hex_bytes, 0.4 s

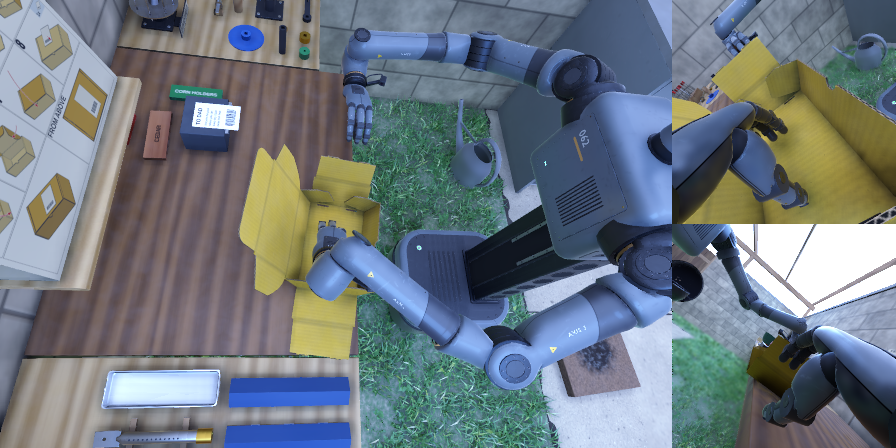R 192 803 598, 0 68 -74, 1 -74 -68, 62, tips 17 8 124, 27 86 125, 6 86 125, -16 86 121. L 125 845 277, 1 100 4, -12 4 -99, 80, tips 17 1 124, 28 -95 125, 6 -95 125, -17 -95 121. Base. Camera 1636, 15 91 38, 99 -16 0

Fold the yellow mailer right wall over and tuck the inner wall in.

8008008008008008005B98008008008008008008008008008008008007FE8038D98008008002B4800800800800800800800800800800800800800800800
